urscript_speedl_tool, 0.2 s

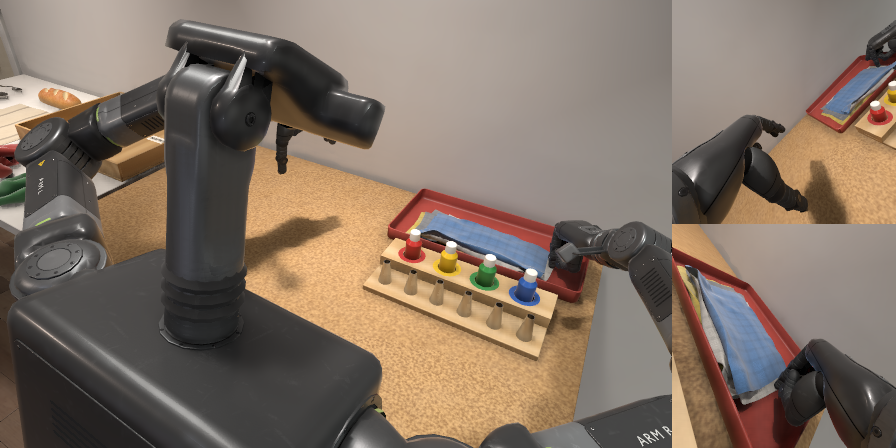R 442 562 715, -3 95 32, -10 -33 94, 0, tips 21 44 80, 18 41 122, 6 43 74, -10 40 66, -22 39 60. L -44 378 793, 19 97 17, -72 26 -65, 96, tips 15 12 123, 24 -104 125, 6 -106 125, -10 -40 66, -22 -39 60. Base. Camera 1380, 2 56 83, 100 -3 0

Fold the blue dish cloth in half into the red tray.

speedl(in_tool([-0.007, 0.012, 0.004, 0.00, 0.00, 0.00]), a=5) # right
rq_move(255) # right
set_thumb([0.000, 0.000, 0.000]) # right
set_index([0.000, 0.000, 0.000]) # right
set_middle([0.000, 0.000, 0.000]) # right
set_ring([0.000, 0.000, 0.000]) # right
set_little([0.000, 0.000, 0.000]) # right
speedl(in_tool([0.000, 0.000, 0.000, 0.00, 0.00, 0.00]), a=5) # left
rq_move(0) # left
set_thumb([0.000, 0.000, 0.000]) # left
set_index([0.000, 0.000, 0.000]) # left
set_middle([0.000, 0.000, 0.000]) # left
set_ring([0.000, 0.000, 0.000]) # left
set_little([0.000, 0.000, 0.000]) # left
set_base([0.000, 0.000, 0.00])
